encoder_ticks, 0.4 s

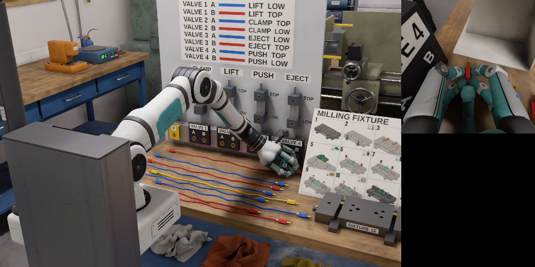R joints 3 67 66 113 -52 82, 777 -214 16, 21 -73 -65, -71 34 -62, 21, tips 0 -25 147, 23 -7 147, 7 8 145, 12 -17 93, -9 -4 145. Torso joints 716. Base. Camera -719 -664 799, 81 45 -38, 47 -88 -3
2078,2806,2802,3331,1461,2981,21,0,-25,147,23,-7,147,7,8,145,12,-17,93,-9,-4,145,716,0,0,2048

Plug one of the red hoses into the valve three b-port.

2077,2772,2853,3301,1474,3001,6,0,-25,147,23,-8,146,-1,0,138,12,-17,94,0,4,138,716,0,0,2048
